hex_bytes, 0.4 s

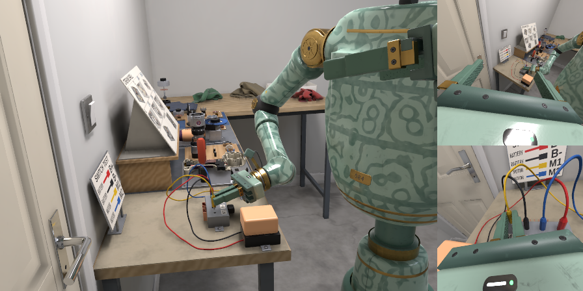R -29 458 923, -91 21 -36, -37 1 93, 10. L 168 60 438, -64 22 73, 77 13 63, 110. Base. Camera 533, -2 31 95, 100 5 0

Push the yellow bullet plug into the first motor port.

7667FA819800800800FFF800800800800800800000800800800
